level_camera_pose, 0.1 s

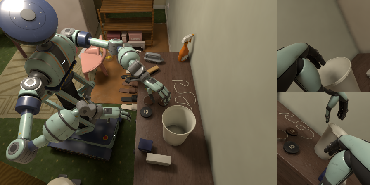R -134 858 476, 22 98 3, 97 -22 14, 96, tips 15 -12 123, 21 106 124, 4 106 125, -13 107 122. L 85 789 535, 30 87 -40, -72 48 50, 64, tips 15 -7 125, 21 -86 126, 4 -86 125, -12 -87 122. Camera 1043, -2 80 60, 100 3 0
R467715369522598503597478514096t500500500i500500500m500500500r500500500 L521697384530587460428548550064t500500500i500500500m500500500r500500500

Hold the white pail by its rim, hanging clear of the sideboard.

L525698379534588467433547558064i500501500
